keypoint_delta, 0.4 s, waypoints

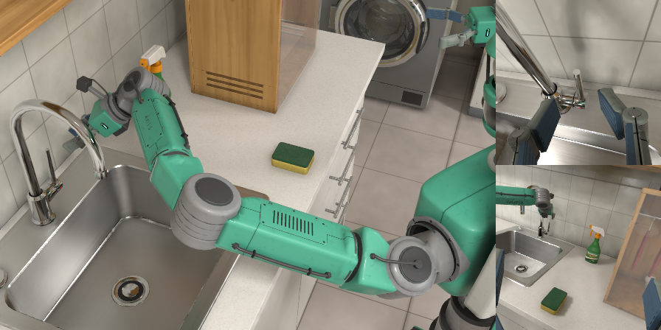R 402 701 1208, -100 7 1, 1 4 100, 116. L -375 881 1045, -79 61 3, 2 -1 100, 41. Base. Camera 1983, 0 68 74, 100 0 0

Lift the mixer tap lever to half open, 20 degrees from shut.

R500500500501500499500499499 L487507505499502489504500489 B500500500
